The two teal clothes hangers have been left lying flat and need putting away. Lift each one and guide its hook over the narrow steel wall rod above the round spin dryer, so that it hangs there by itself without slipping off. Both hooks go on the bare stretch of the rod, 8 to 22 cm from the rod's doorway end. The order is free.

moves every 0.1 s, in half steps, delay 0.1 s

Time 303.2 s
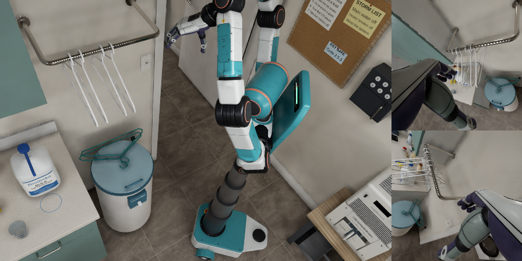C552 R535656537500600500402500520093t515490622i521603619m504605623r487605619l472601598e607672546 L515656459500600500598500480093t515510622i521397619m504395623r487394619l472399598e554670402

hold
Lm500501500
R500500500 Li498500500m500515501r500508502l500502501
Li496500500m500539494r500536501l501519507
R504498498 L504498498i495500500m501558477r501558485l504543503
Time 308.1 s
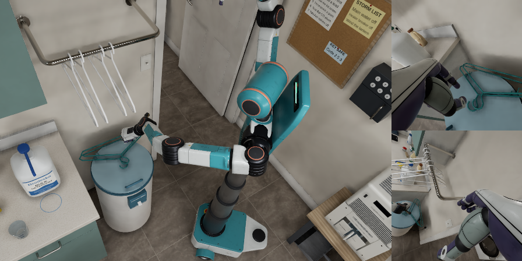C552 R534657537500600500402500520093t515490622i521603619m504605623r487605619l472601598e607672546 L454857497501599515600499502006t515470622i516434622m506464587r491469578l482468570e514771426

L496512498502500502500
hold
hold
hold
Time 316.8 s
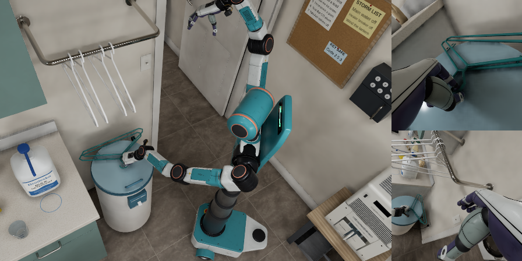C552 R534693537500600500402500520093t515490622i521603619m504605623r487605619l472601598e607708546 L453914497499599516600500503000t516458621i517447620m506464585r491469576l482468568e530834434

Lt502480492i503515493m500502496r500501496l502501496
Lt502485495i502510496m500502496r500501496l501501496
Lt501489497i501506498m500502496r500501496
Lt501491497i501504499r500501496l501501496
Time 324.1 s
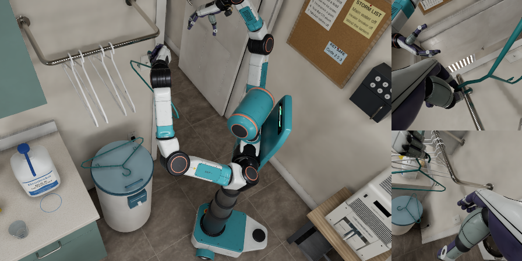C552 R534693537500600500402500520093t515490622i521603619m504605623r487605619l472601598e607708546 L477697499432521571428502431000t516458623i517447620m506465583r491469576l482468568e515747404

L443466508509496515500t499502499i500498501
L451476508509496513500
L457484507507496511500
L463488505505496508500
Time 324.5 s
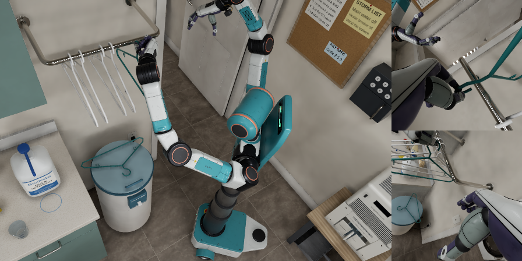C552 R534693537500600500402500520093t515490622i521603619m504605623r487605619l472601598e607708546 L467692500430511570429500429000t516460622i517445621m506465584r491469576l482468568e516744412

L475490506504498506500
L488494503
hold
hold
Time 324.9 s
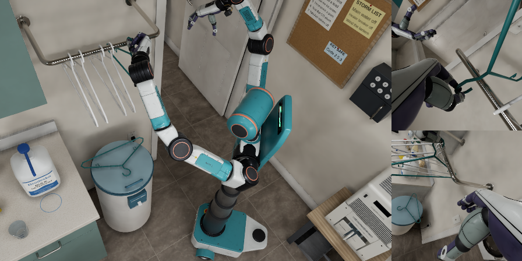C552 R534693537500600500402500520093t515490622i521603619m504605623r487605619l472601598e607708546 L462690501429507570430499429000t516461622i517444621m506465584r491469576l482468568e517743415

hold
L489498511
L480498527
L482502531
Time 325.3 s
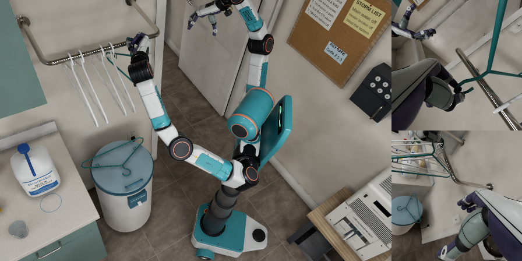C552 R534693537500600500402500520093t515490622i521603619m504605623r487605619l472601598e607708546 L460690502429507570430499429000t516461622i517444621m506465584r491469576l482468568e519740419

L482508527
L485512517
L487516511
L489516511
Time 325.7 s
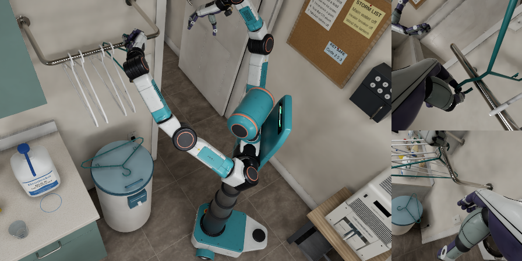C552 R534693537500600500402500520093t515490622i521603619m504605623r487605619l472601598e607708546 L456692508429507570430499429000t516461622i517444621m506465585r491469576l482468568e521739425

L491516511
L493516510
L493512508
L496506504
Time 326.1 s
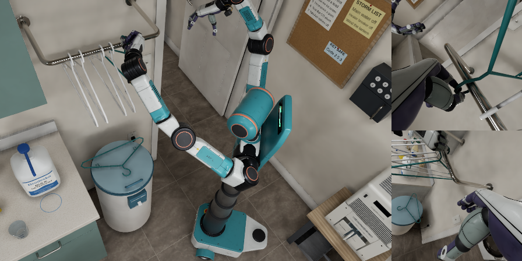C552 R534693537500600500402500520093t515490622i521603619m504605623r487605619l472601598e607708546 L454696510429507570430499428000t516461622i517444621m506465585r491469576l482468568e520741426

hold
hold
hold
L502500496r500499500
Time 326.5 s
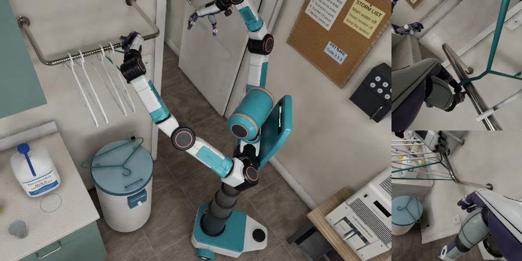C552 R534693537500600500402500520093t515490622i521603619m504605623r487605619l472601598e607708546 L454696511429507570430499428000t516461622i517444621m506465585r491469576l482468568e520741426

L504500494t499502500i499497501m500499501r500500501l501499501
L504500494t499506500i498493501l500499502
L505498492t499509500i498491502m500499502r500500501
L507498490i499493501
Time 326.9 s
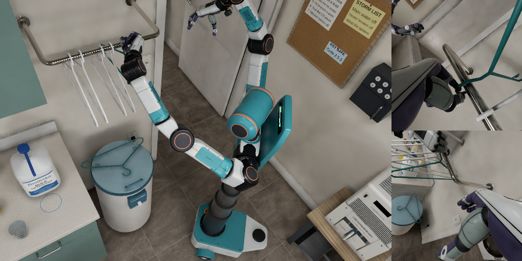C552 R534693537500600500402500520093t515490622i521603619m504605623r487605619l472601598e607708546 L454696509428507570430499428000t515465622i516438622m506464586r491469578l482468570e519743424

L509502491t500505500
L509504491
L507504490
L509506493e492510477
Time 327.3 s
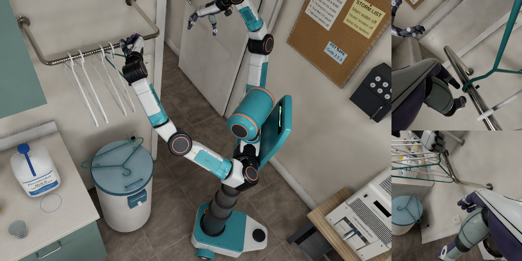C552 R534693537500600500402500520093t515490622i521603619m504605623r487605619l472601598e607708546 L456697507428507570430499428006t515470622i515435623m506464587r491469578l482468570e516746420

L510508495
L510510495
L510510495
L512508495
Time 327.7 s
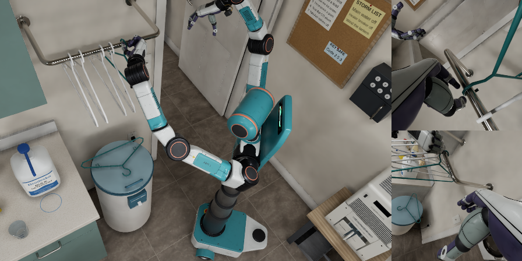C552 R534693537500600500402500520093t515490622i521603619m504605623r487605619l472601598e607708547 L458699506428507570430499428006t515470622i515435623m506464587r491469578l482468570e514749416

L515508493
L517506487
L521504484
L528506478
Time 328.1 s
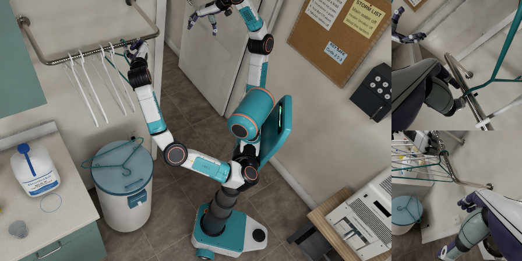C552 R534693537500600500402500520093t515490622i521603619m504605623r487605619l472601598e607708547 L462701504428507569430499428006t515470622i515435623m506464587r491469578l482468570e513752411

L538512475500498498500
L548516472498496496500
L552520470498496496500e499514440
L542518475498498496500e502510450
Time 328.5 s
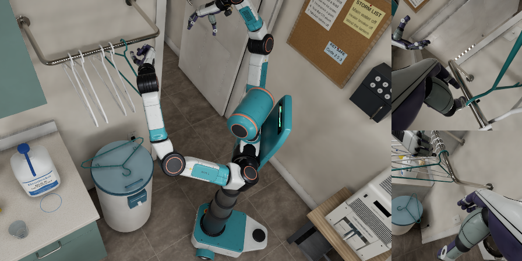C552 R534693537500600500402500520093t515490622i521603619m504605623r487605619l472601598e607708546 L470704499427508568432500427006t515470622i515435623m506464587r491469578l482468570e511756398

L529512482
L515504491
L504500498500500500500
hold
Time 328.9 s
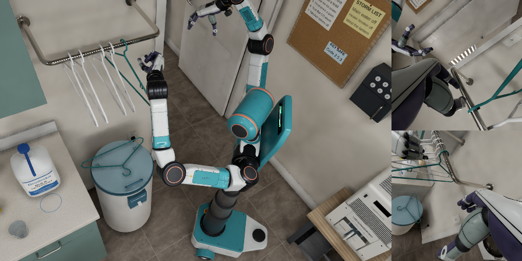C552 R534693537500600500402500520093t515490622i521603619m504605623r487605619l472601598e607708546 L475706495426510567433500426006t515470622i515435623m506464587r491469578l482468570e512757394

hold
L520516500498496496500
L538538499499492492500
L550558500499488490500
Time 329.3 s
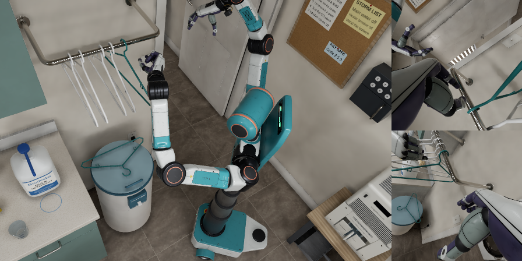C552 R534693537500600500402500520093t515490622i521603619m504605623r487605619l472601598e607708546 L478709495425512565434501425006t515470622i515435623m506464587r491469578l482468570e512759391

L556574502497484486500
L548588506497482482500
L536596507498480480500
L522600504498480480500e502520478
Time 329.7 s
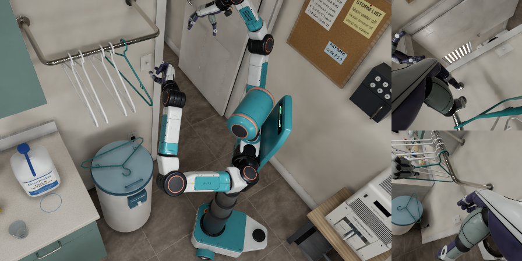C552 R534693537500600500402500520093t515490622i521603619m504605623r487605619l472601598e607708546 L489730496418523553447508416006t515470622i515435623m506464587r491469578l482468570e513762383

L512602501500478478500
L502602498500478478500
L494602500500478480500
L486602497500476480500
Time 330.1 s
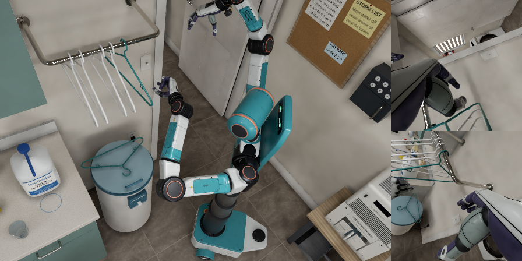C552 R534693537500600500402500520093t515490622i521603619m504605623r487605619l472601598e607708546 L490754495415536539464515408006t515470622i515435623m506464587r491469578l482468570e512771381

L482600495500476480500
L480598494502478480500
L479600492502478480500
L475600492501476482500
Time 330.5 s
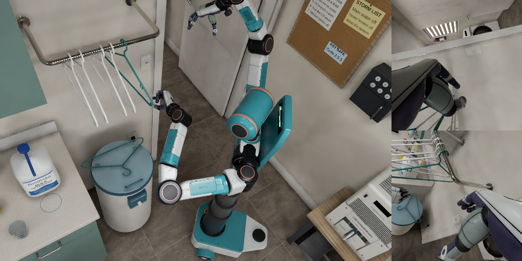C552 R534693537500600500402500520093t515490622i521603619m504605623r487605619l472601598e607708546 L486774494416548526481519404006t515470622i515435623m506464587r491469578l482468570e511783382

L473598492501474482500
L473598490499474482500e502550506
L471598488499476482500e505550508
L471598488501476482500e507552509
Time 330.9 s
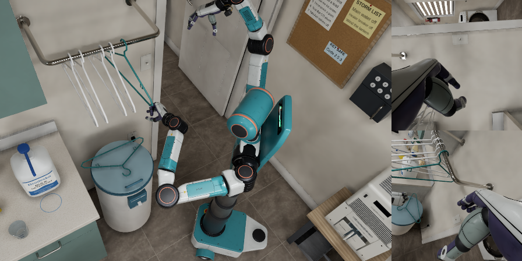C552 R534693537500600500402500520093t515490622i521603619m504605623r487605619l472601598e607708546 L479800491421561509506521402006t515470622i515435623m506464587r491469578l482468570e511796384

L473598490503474482500e507552511
L473598488501474482500
L473598488501474482500
L471598488501472484500
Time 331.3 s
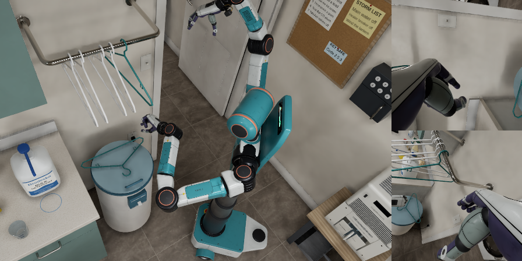C552 R534693537500600500402500520093t515490622i521603619m504605623r487605619l472601598e607709546 L472822487430571495528521406006t515470622i515435623m506464587r491469578l482468570e513807386

L473598486501472484500
L475598486503474484500e515544515
L475600484503472484500e515540515
L475600484501472484500
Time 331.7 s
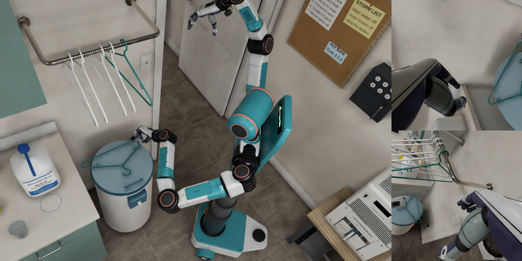C552 R534693537500600500402500520093t515490622i521603619m504605623r487605619l472601598e607708546 L467845484443580482550517415006t515470622i515435623m506464587r491469578l482468570e516818390

L475598484501472484500
L475598484503472484500
L477598482503472484500
L477600482501472484500e516532529
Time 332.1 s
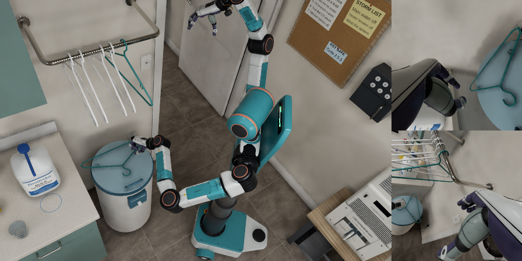C552 R534693537500600500402500520093t515490622i521603619m504605623r487605619l472601598e607708546 L462865480456586474567512427006t515470622i515435623m506464587r491469578l482468570e521827395

L477598482501472484500e513528533
L479592482503472486500e513526535
L481584484503474488500
L487564487501482490500
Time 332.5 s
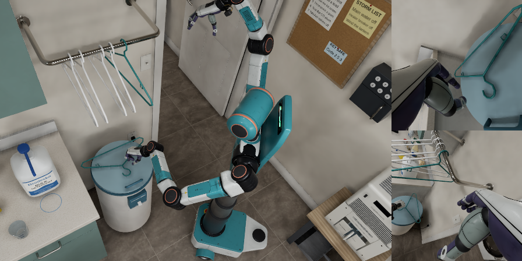C552 R534693537500600500402500520093t515490622i521603619m504605623r487605619l472601598e607708546 L457889476476591467584502445006t515470622i515435623m506464587r491469578l482468570e524833403

L493542491500488494500
L496520496
hold
L500498500500500500500
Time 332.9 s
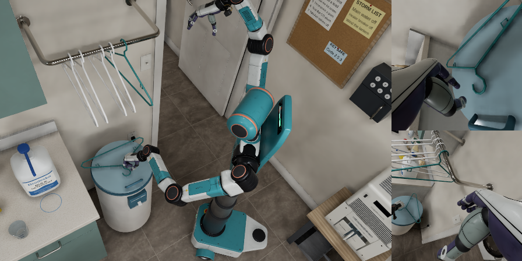C552 R534693537500600500402500520093t515490622i521603619m504605623r487605619l472601598e607708546 L456895474480592466587500450006t515470622i515435623m506464587r491469578l482468570e525835406

hold
L500502502
L500522502
L502544500
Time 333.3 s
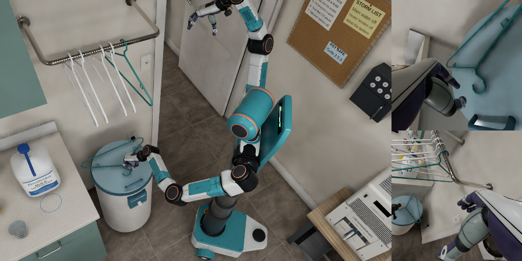C552 R534693537500600500402500520093t515490622i521603619m504605623r487605619l472601598e607708546 L456896474480592466587500450006t515470622i515435623m506464587r491469578l482468570e525835407

L502558498
L502562498
L502550498
L502538500
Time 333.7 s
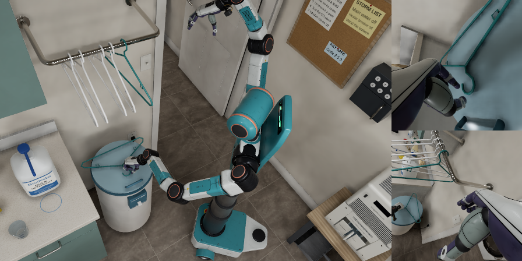C552 R534693537500600500402500520093t515490622i521603619m504605623r487605619l472601598e607708546 L457910474480592465587500450006t515470622i515435623m506464587r491469578l482468570e528839412

L500528502
L497520508
L493510517
L488502525
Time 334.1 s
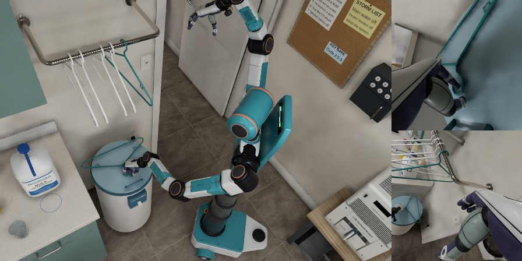C552 R534693537500600500402500520093t515490622i521603619m504605623r487605619l472601598e607708546 L456915476480592465587500450007t514471622i515435623m506464587r491469578l482468570e530840417

L486498529
L486498529
L486498529
L486498529t501499500e496476552
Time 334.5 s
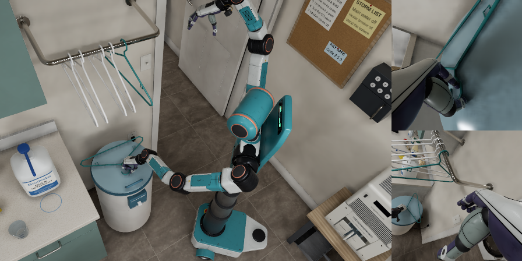C552 R534693537500600500402500520093t515490622i521603619m504605623r487605619l472601598e607708546 L453915482481592465587500450007t514471622i515435623m506464587r491469578l482468570e530837428

L486498529e498470556
L486496525t501499500e504474556
L495494512e500488520
L504496494e493502481
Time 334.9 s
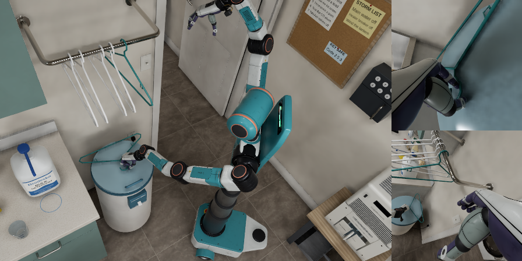C552 R534693537500600500402500520093t515490622i521603619m504605623r487605619l472601598e607708546 L450914488480592466587500450006t515470622i515435623m506464587r491469578l482468570e530832437

L505508490e497502488
L502516496e505498512
Le507498515
L500508498t503500500
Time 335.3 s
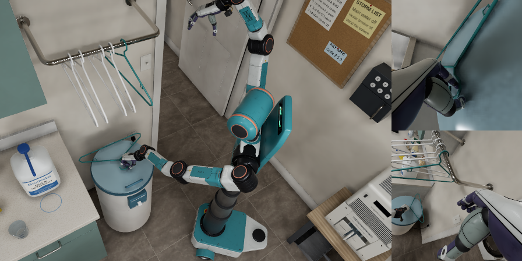C552 R534693537500600500402500520093t515490622i521603619m504605623r487605619l472601598e607708546 L450915487480592465587500450006t512470622i515435623m506464587r491469578l482468570e529832437

hold
Lt505500500
Lt504499501i500502500
L500504496t503496500i501505499
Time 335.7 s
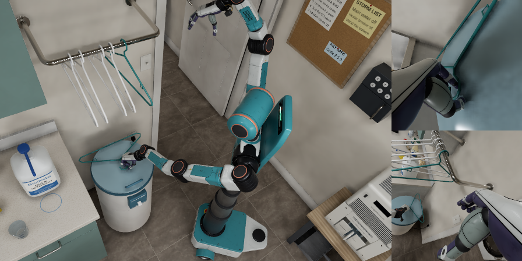C552 R534693537500600500402500520093t515490622i521603619m504605623r487605619l472601598e607708546 L450915487480592465587500450007t512471621i515435623m506464587r491469578l482468570e530831438

L500500496
L500500496t502495500
R502498498 Lt502495500i499497500
L502500500t502496500i499496501
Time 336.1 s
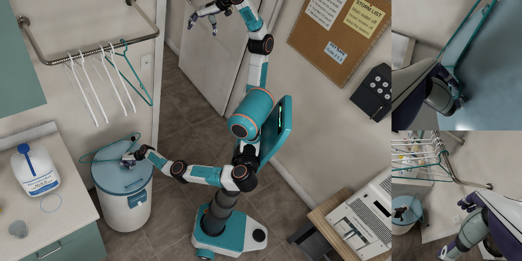C552 R534693537500600500402500520093t515490622i521603619m504605623r487605619l472601598e607708546 L451915487480592465586500450001t513468622i516440622m506464587r491469578l482468570e529832436

L500500500t502495500i499496501
L498500498
Lt501495500i500502500
Li501504499
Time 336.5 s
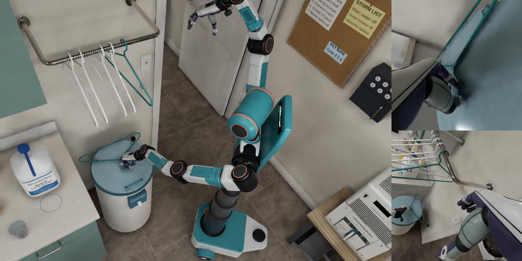C552 R534693537500600500402500520093t515490622i521603619m504605623r487605619l472601598e607708546 L450915487480592466587500450000t514463622i515436623m506464587r491469578l482468570e529832436

Li501505499
Lt501500500
Li499498501
hold
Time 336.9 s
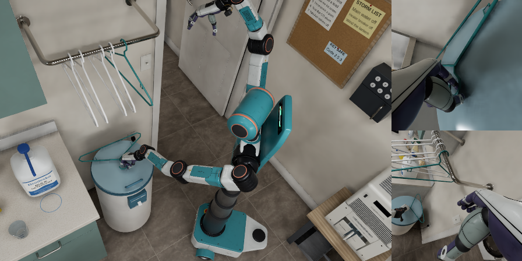C552 R534693537500600500402500520093t515490622i521603619m504605623r487605619l472601598e607708546 L450915487480592466587500450000t514463622i516439622m506464587r491469578l482468570e529832436

hold
Li500502500
Li501504499
Li501505499
hold
Li499497501
hold
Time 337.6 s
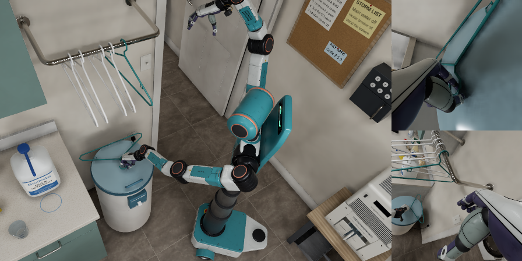C552 R534693537500600500402500520093t515490622i521603619m504605623r487605619l472601598e607708546 L450915487480592466587500450000t514463622i516437622m506464587r491469578l482468570e529832436

hold
Li501502500
Li501504499
Li501505499
hold
Li499497501
hold
Lt502491497i500502500m500500499r500500499l501500500
Lt504474488i504522493m500502496r500501496l501501497
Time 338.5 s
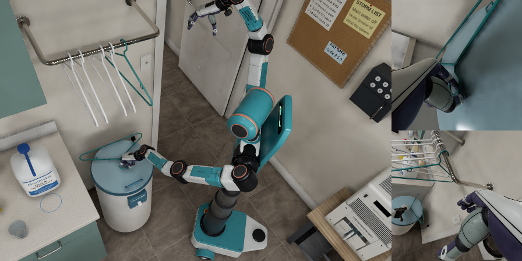C552 R534693537500600500402500520093t515490622i521603619m504605623r487605619l472601598e607708546 L450915487480592466587500450000t514462622i516438622m506464587r491469578l482468570e529832436

Lt506462477i507537483l502501496
Lm501502496r500501496
Lt505466480i505531484m501502496r500501496l502500496
Lt504473487i503520490m501502496r500501496l501501496
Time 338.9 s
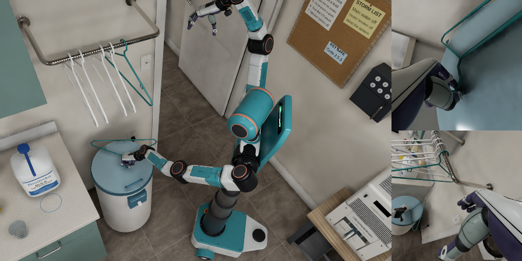C552 R534693537500600500402500520093t515490622i521603619m504605623r487605619l472601598e607708546 L450915487480592466587500450000t514455620i518448620m506463584r492470574l483469565e529832436

Lt503480492i502512495m500502496r500501496
Lt502487497i500503499r500501496l501501496
Lt501493499i499499500m500502496r500501496l501500496
L502500502t501494499i498499500r500501496l501500498
